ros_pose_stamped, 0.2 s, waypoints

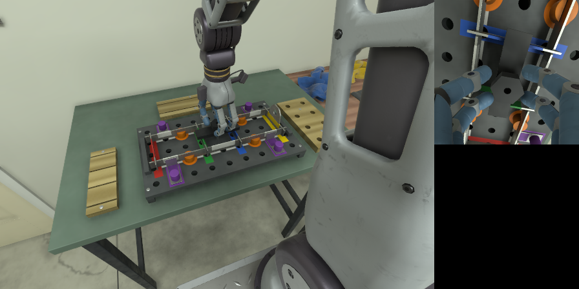R 716 10 68, 0 0 -100, -97 -24 0, 34, tips 19 -25 146, 18 26 146, -18 25 146, -18 -25 146. Camera 300 163 461, 64 -23 -73, -34 -94 0
pose: {position: {x: 0.7161, y: 0.0098, z: 0.0683}, orientation: {x: 0.789, y: -0.615, z: 0.002, w: 0.001}}
gripper: {position: 0.0344}
thumb: {thumb_x: 0.0187, thumb_y: -0.0247, thumb_z: 0.1460}
index: {index_x: 0.0184, index_y: 0.0258, index_z: 0.1458}
middle: {middle_x: -0.0184, middle_y: 0.0255, middle_z: 0.1460}
ring: {ring_x: -0.0184, ring_y: -0.0251, ring_z: 0.1460}

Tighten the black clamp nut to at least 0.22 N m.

pose: {position: {x: 0.7161, y: 0.0098, z: 0.0684}, orientation: {x: 0.791, y: -0.612, z: 0.004, w: 0.001}}
gripper: {position: 0.0374}
thumb: {thumb_x: 0.0187, thumb_y: -0.0254, thumb_z: 0.1460}
index: {index_x: 0.0184, index_y: 0.0272, index_z: 0.1464}
middle: {middle_x: -0.0184, middle_y: 0.0261, middle_z: 0.1470}
ring: {ring_x: -0.0184, ring_y: -0.0263, ring_z: 0.1468}
